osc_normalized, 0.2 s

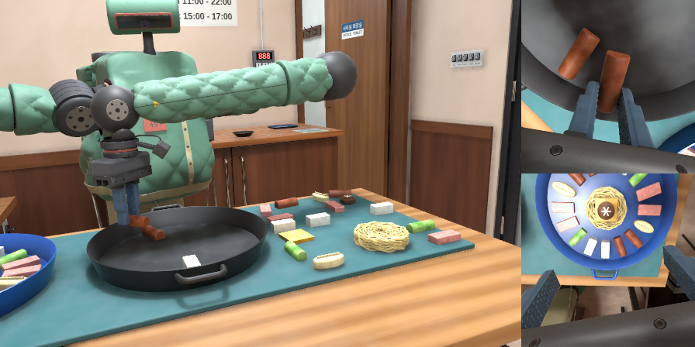R 535 -569 291, 0 0 -100, 0 -100 0, 110. L 551 -272 70, 0 0 -100, 51 -86 0, 21. Base. Camera 1332 -498 313, -80 56 -22, 58 81 -5

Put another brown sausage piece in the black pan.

[0.000, 0.000, 0.000, 0.000, 0.000, 0.000, -1.00, -0.003, -0.005, -0.072, 0.000, 0.000, 0.000, 0.66, 0.000, 0.000, 0.000]
